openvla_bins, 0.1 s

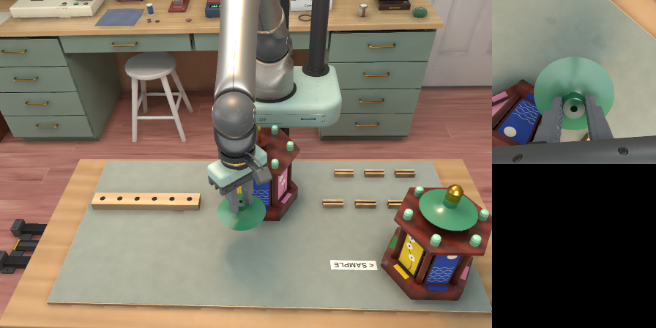R -11 79 887, 4 74 67, -79 44 -42, 25. Camera 820, -4 -74 -67

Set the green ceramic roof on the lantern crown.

132 112 119 128 128 128 0
